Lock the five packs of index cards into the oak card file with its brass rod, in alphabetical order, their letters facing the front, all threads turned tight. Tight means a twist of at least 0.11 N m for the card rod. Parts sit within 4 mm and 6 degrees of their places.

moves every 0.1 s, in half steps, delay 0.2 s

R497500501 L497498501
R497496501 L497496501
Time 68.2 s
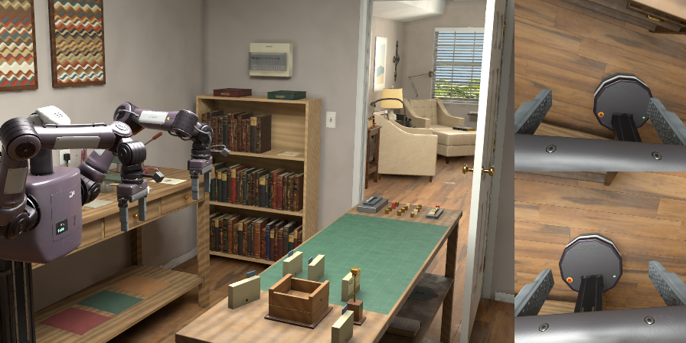C511 R408626706500600500476500403110e340556670 L451622788500600500476500403110e382558822

R498490499e505492503 L496490498e505494496
R498482499e504482500 L496482498e505484496
R496474500e504474500 L497474501e505474496
R496466500e504468500 L497466501e505468496
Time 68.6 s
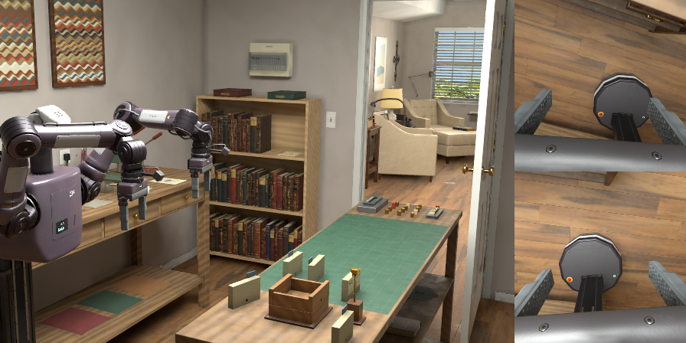C511 R408624706500600500476500403110e340554670 L451619788500600500476500403110e382556821

R497458501e505462503 L496458500e506462494
R497452501e503458506 L496452500e503460490
R497448501e501456510 L498448499e501460485
R498454499e503460506 L498454499e504460489
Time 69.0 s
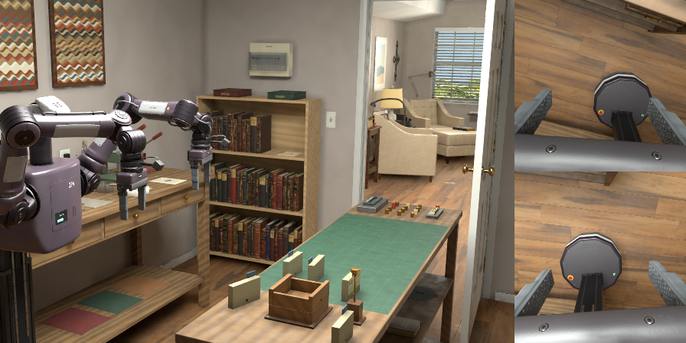C511 R408615706500600500476500403110e340545670 L451610788500600500476500403110e382547821

R498460499e506462501 L497460501e505462496
R496462498e504462500 L497460501e506462497
R496460500e504460502 L497458501e505462496
R497458501e505460503 L496458500e506462494
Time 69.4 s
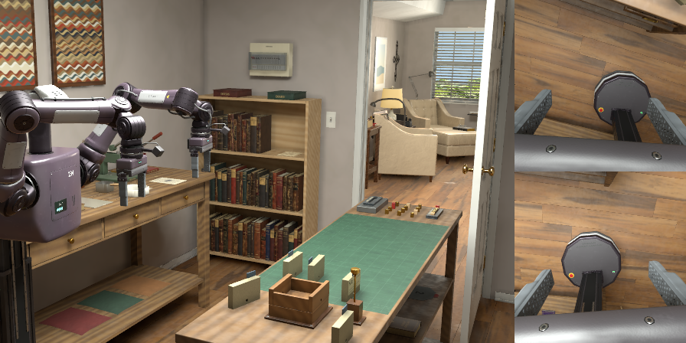C511 R408605706500600500476500403110e339536670 L451600788500600500476500403110e382538820

R497456501e504460505 L496458500e504462493
R498458499e505462503 L498460499e506462494
R498458499e505460503 L498458499e506462494
R498460499e504460500 L497460501e505462496
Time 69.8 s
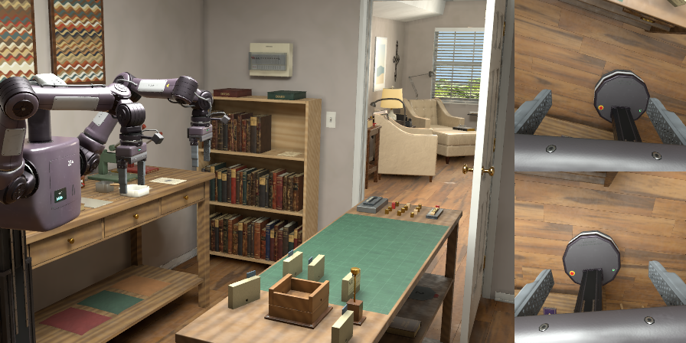C511 R408596706500600500476500403110e339527671 L451591788500600500476500403110e382529820

R496460500e504460502 L496458500e505462496
R496460500e504462500 L496460500e505462496
R496458500e505460503 L496458500e506462494
R497458501e504460505 L497456501e505462491
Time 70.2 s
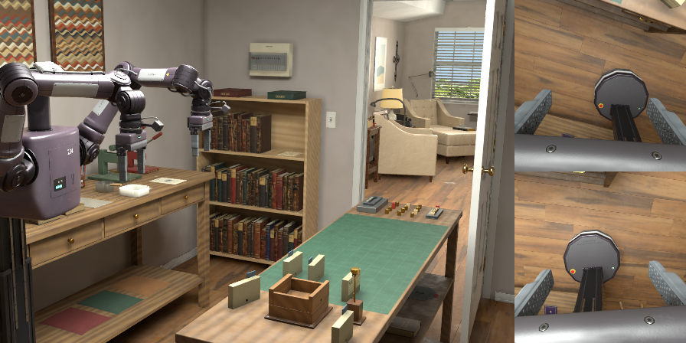C511 R408587706500600500476500403110e339518670 L451582788500600500476500403110e382519820

R497460501e505462503 L498460499e506462494
R498460499e506462501 L496462498e505462496
R498460499e506460501 L496460500e505462496
R496458500e505460503 L497456501e506462494
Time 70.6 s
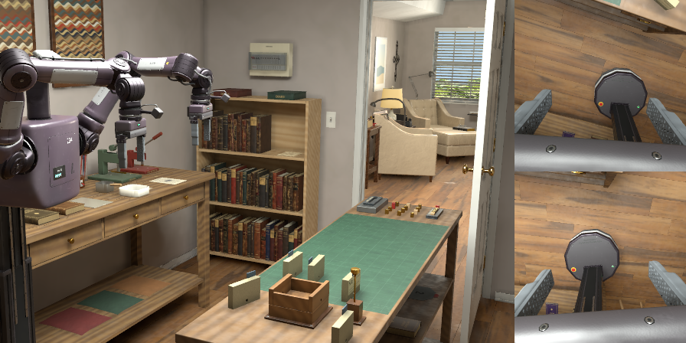C511 R408577706500600500476500403110e339509670 L451573788500600500476500403110e382510820

R496456500e504460505 L497456501e507462492
R497458501e504460505 L496460500e504462493
R497460501e505460503 L496460500e504462493
R496460500e506462501 L496460500e506462494
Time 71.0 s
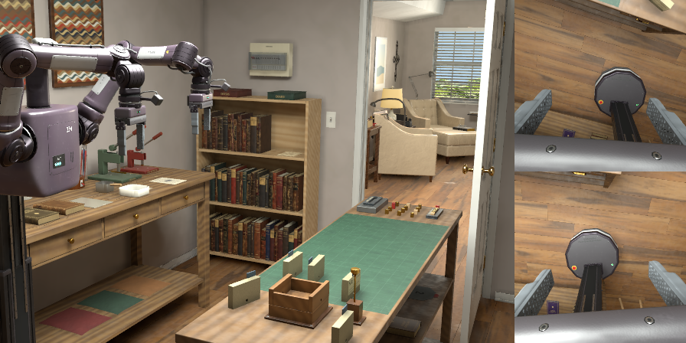C511 R408568706500600500476500403110e339499670 L451564788500600500476500403110e381501820

R496460498e506462501 L498460499e507464495
R498464499e506462501 L498464499e508464498
R497472501e508464498 L496470500e508466502
R496480500e508474498 L496478500e506476501
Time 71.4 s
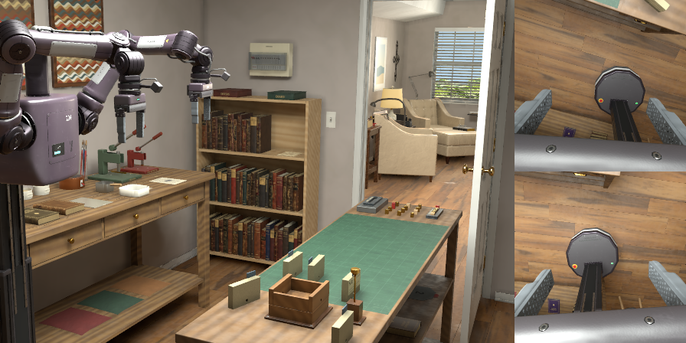C511 R408560706500600500476500403110e339490670 L451555788500600500476500403110e382492821

R497488501e506488501 L496488500e505488496
R497494501
hold
hold
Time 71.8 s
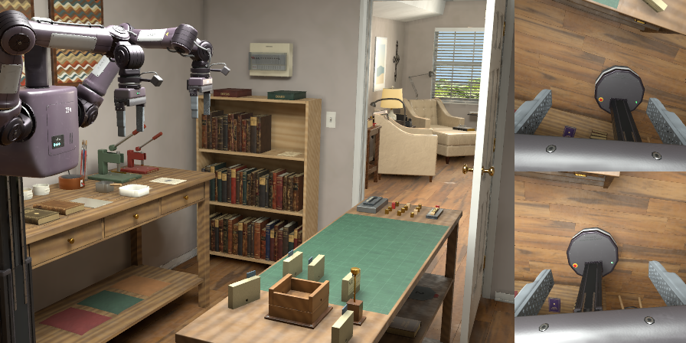C511 R408557706500600500476500403110e340487669 L451553788500600500476500403110e382488822

hold
B501500499
B504500495
B509501488
B515501481
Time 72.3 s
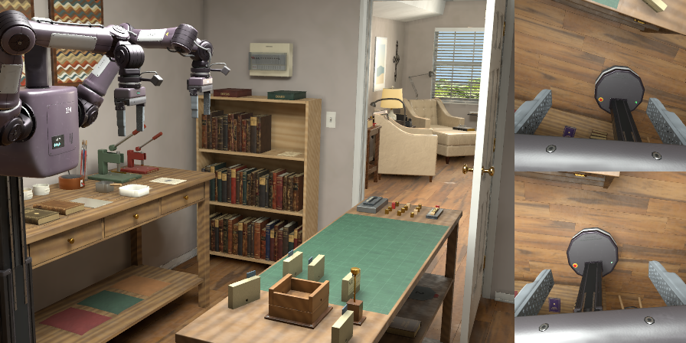C511 R408557705500600500475500403110e340487669 L452552787500600500475500403110e383488821

B521501475
B527502469
B531502463
B534502458
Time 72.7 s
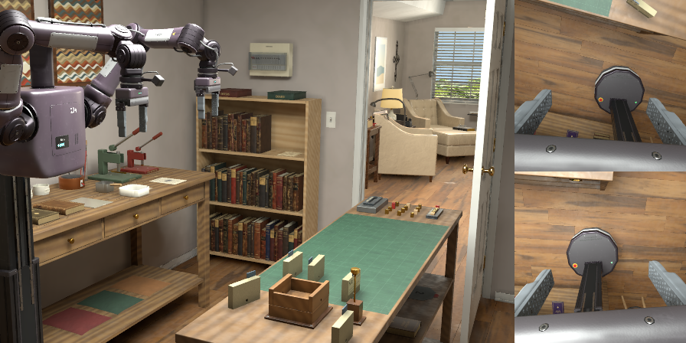C511 R413557697500600500468500405110e342487666 L462552775500600500468500405110e397489813

B538501454
B541501451
B543502448
B545502445
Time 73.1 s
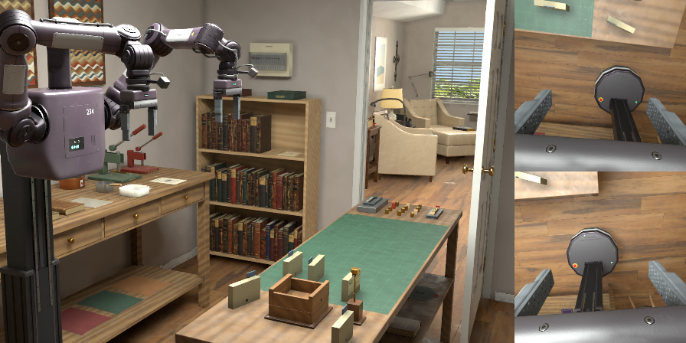C511 R419557679500600500455500411110e345487658 L479552749500600500455500411110e419488797

B547501443
B547501443
B546502443
B546502444
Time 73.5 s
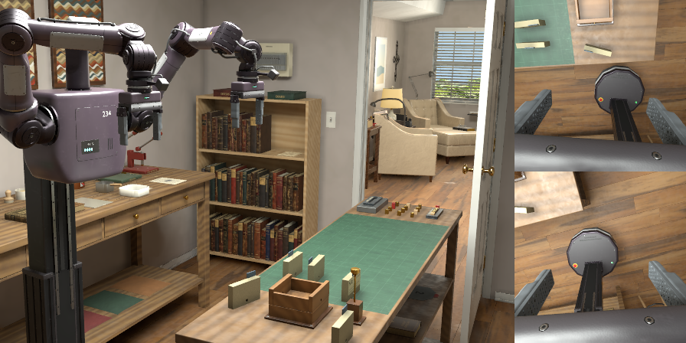C511 R424557656500600500440500420110e347487649 L496553715500600500440500420110e445488772

B545501446
B542501449
B539502452
B535502456
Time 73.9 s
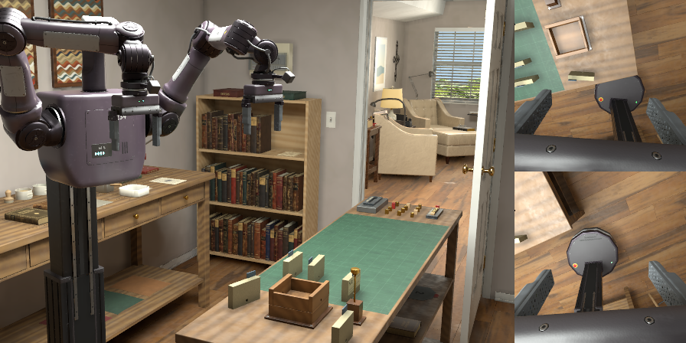C511 R424557633500600500427500431110e347487640 L505552679500600500427500431110e464488745

B531501461
B527501467
B523502473
B518502479
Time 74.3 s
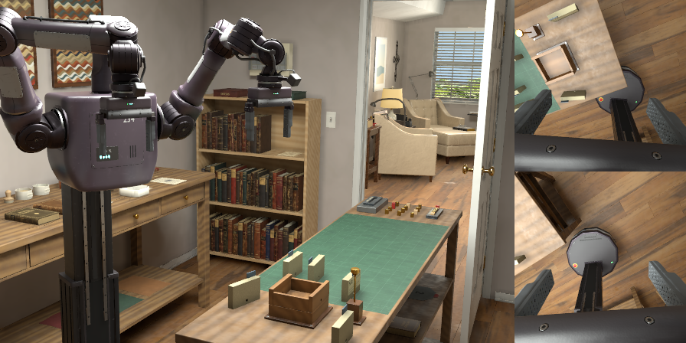C511 R422557617500600500419500441110e345487633 L507552652500600500419500441110e475488723

B512501485
B506500492
hold
hold
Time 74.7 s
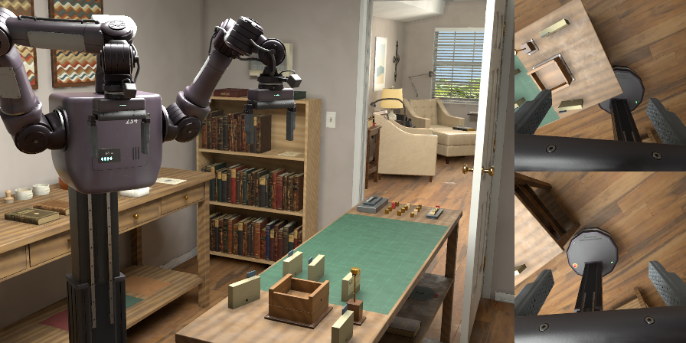C511 R421557610500600500416500445110e345487630 L508552642500600500417500445110e479488714

hold
hold
hold
hold
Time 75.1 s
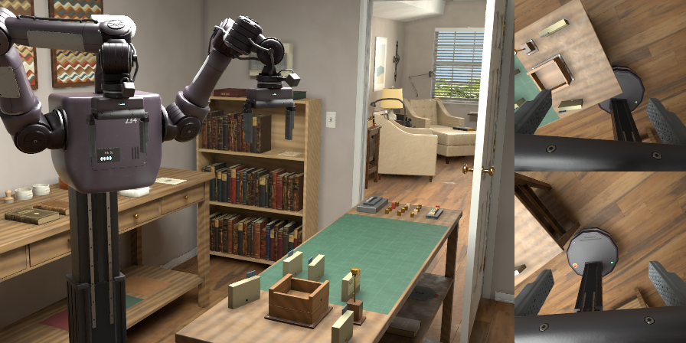C511 R420556612500600500417500445110e345487630 L507552643500600499417500445110e479488714

hold
hold
hold
hold
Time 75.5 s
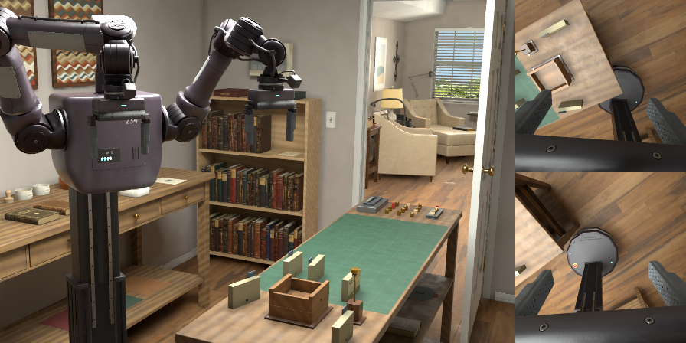C511 R420557611500600500417500445110e345487630 L508552642500600500417500445110e479488714

L509524509500504500460
L525554513500510500460
L538578518500516500460
L547594523500520500500
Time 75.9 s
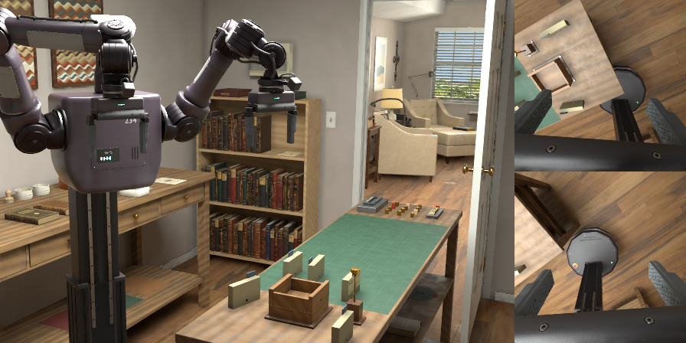C511 R420557611500600500417500445110e345487630 L510558644500600500415500448110e483491716

L546602528500524500460
L546602528498528499460
L545600527498530499460
L543600526500532500464
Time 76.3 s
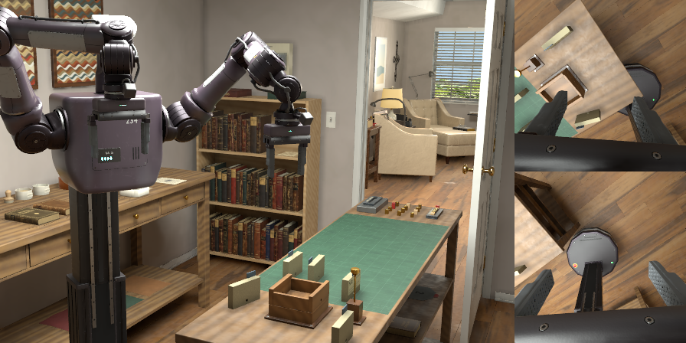C511 R421557611500600500417500445110e345487630 L521581649500600500407500464060e495500721

L546602525500534500500e552570501
L547602523498534499500e554584505
L547602526498536499500e547588505
L546600528501536498500e538586502
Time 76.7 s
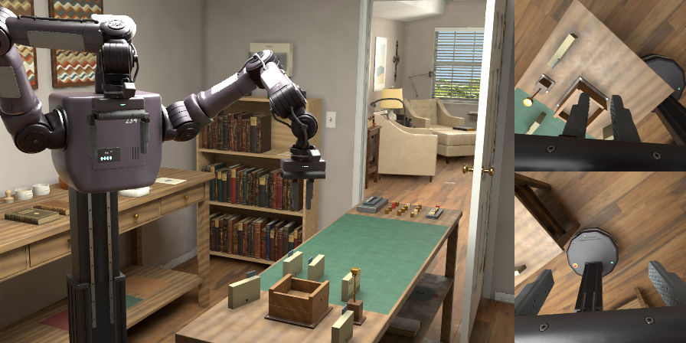C511 R420557611500600500417500445110e345487630 L532604654499600500401499490024e507515723

L545598527501534498500e530584498
L546600525498534499500e523580495
L546600525498532499500e515568490
R496500500 L544600524498530499500e510572485
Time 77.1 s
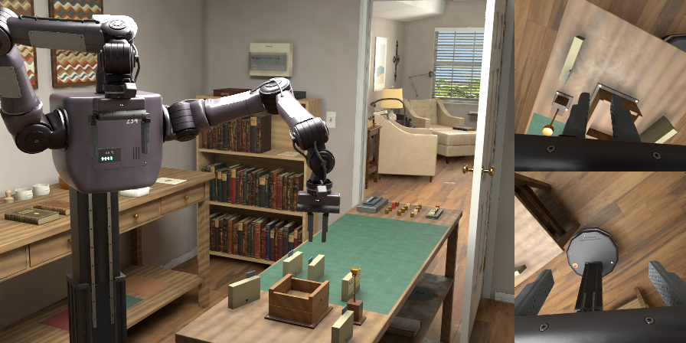C511 R421557611500600500417500445110e345487630 L543627660499600500401499517024e514533724

L545600522498528499500e505572478
L546602525501526498500e502570467
L541594520499520497500e498562462
L532588517498516499500e491556458
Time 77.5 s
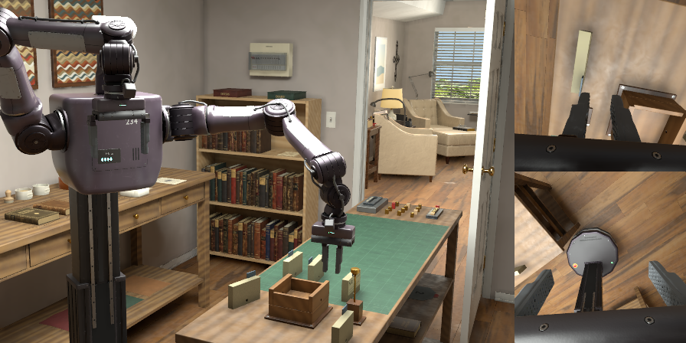C511 R421557611500600500417500445110e345487631 L554651665499600501407499538024e515549720

L517574511
L505556503
L498528499
L496506500
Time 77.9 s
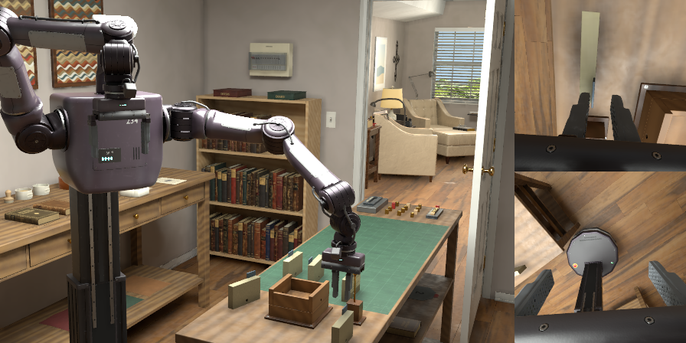C511 R421557611500600500417500445110e345487630 L560668668499600500410499544024e513559714

hold
hold
hold
hold
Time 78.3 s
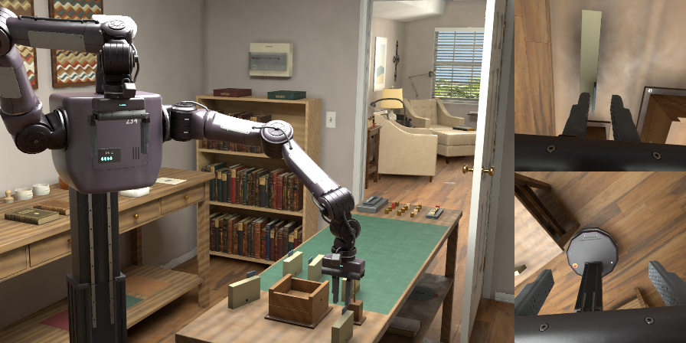C511 R420557611500600500417500445110e345487630 L560669667500600500410500544024e513560713

L495496502
L492494502
hold
L495496502
hold
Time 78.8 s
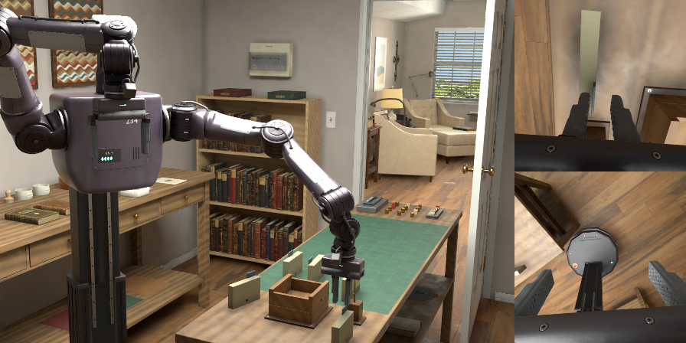C511 R421557611500600500417500445110e345487630 L559669668500600500410500544024e513560714

hold
L505508496
L510520494500498500500
L506528497
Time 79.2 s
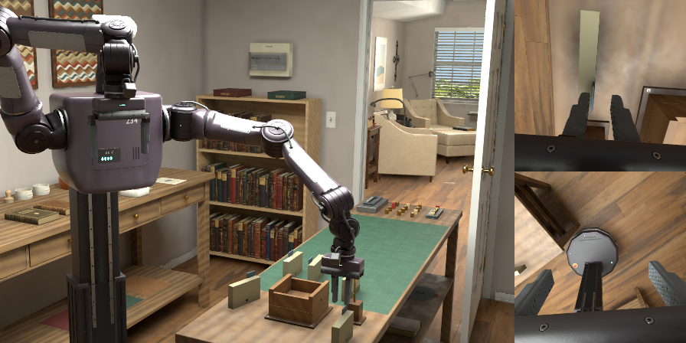C511 R420557611500600500417500445110e345487630 L560670667500600500410500544024e513561712

L500528500
L497516501
L495502502
hold
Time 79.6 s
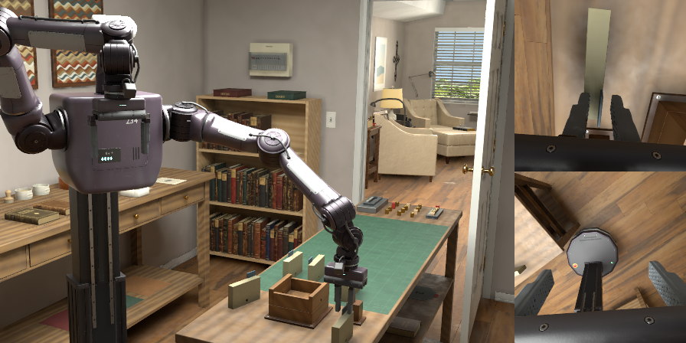C511 R421557611500600500417500445110e345487630 L562676666499600500410499543024e510566708

L495496504501500498476
hold
hold
hold
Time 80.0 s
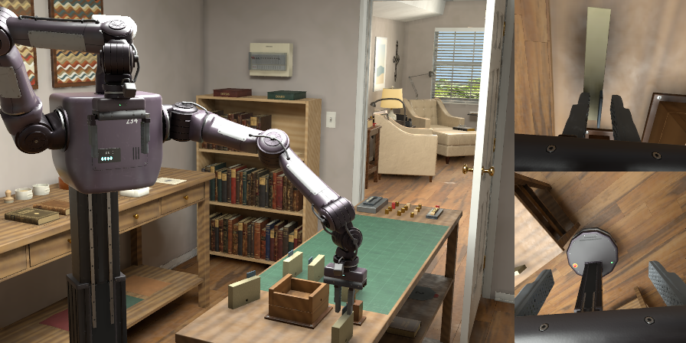C511 R420557611500600500417500445110e345487630 L561676667500600500410500543024e510566708

hold
hold
L495494502
L495472502
L495444504
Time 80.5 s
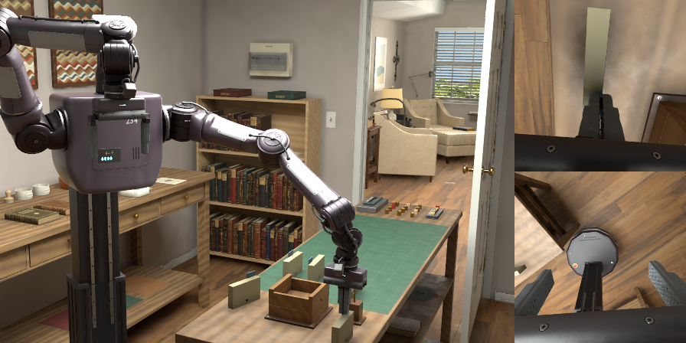C511 R421557611500600500417500445110e345487630 L561676666500600500410500543002e510566708

L488420514501500498500
L478408527503500499500
L466410545503500499500
L454424564503500499500
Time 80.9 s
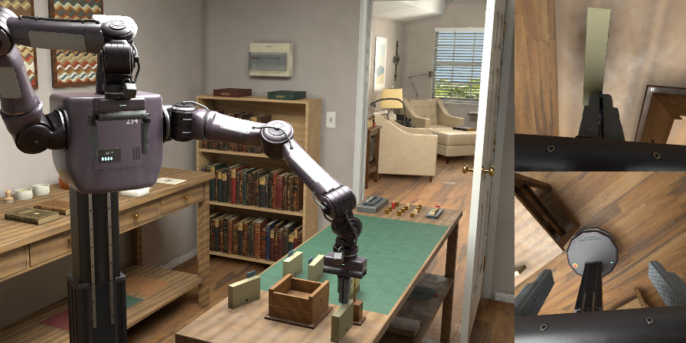C511 R421557611500600500417500445110e345487630 L560663668501600501410500543002e515555719

L443448579504500500500e501468594
L437466586505500498500e494480595
L435478590505500498500
L435482590
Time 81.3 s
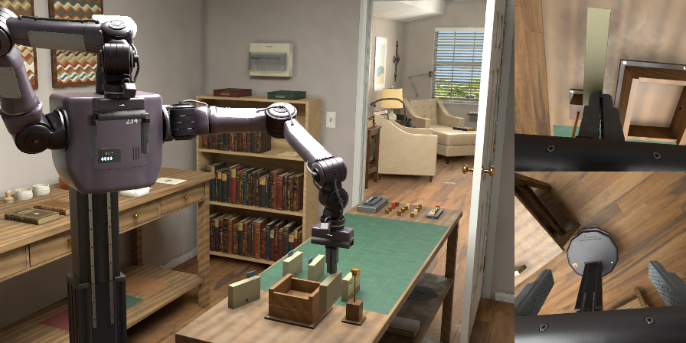C511 R420557611500600500417500445110e345487630 L550649683502600504410500544002e515547742

L433486589503500499500
L433486589505500498500
L436486588
L441488579503502499500
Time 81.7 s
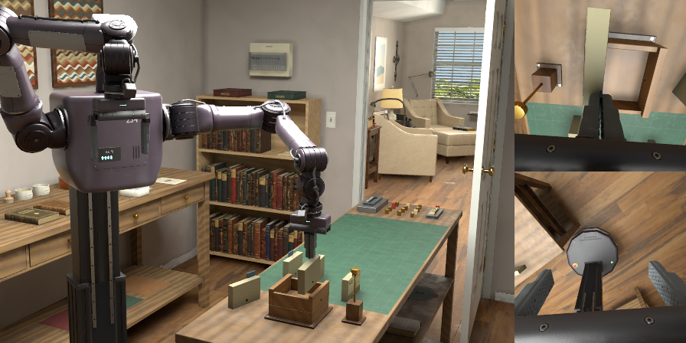C511 R421557611500600500417500445110e345487630 L536645703504600507410500544002e508550766

L457506558
L475524534
L488518514502500501500
L497504501
